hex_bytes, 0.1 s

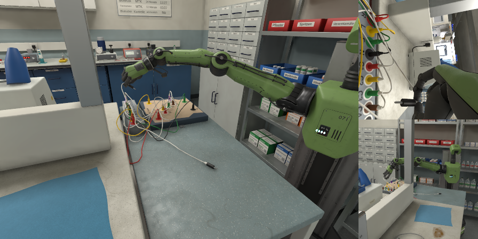R -266 248 886, -66 68 31, -53 -14 -83, 0, tips 16 37 107, 24 51 108, 7 45 64, -10 43 57. Base. Camera 411, 0 45 89, 100 -1 0

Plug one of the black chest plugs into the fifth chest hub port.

7B47AF88386C73083DFFF7FB7E880C7FC8258168007FF7F08008007F2800800800
